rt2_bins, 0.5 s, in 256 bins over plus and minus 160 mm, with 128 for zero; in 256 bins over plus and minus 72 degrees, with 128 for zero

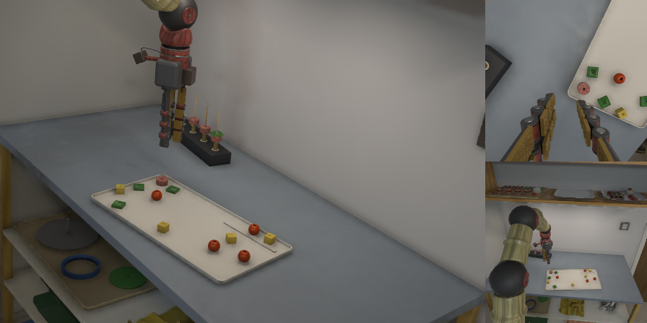R 661 158 107, 0 -1 -100, -66 -75 1, 33. Base. Camera 134 -1196 691, 43 81 -40, 90 -42 12

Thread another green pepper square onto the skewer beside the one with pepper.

0 87 95 117 127 128 72 192 128 128 128
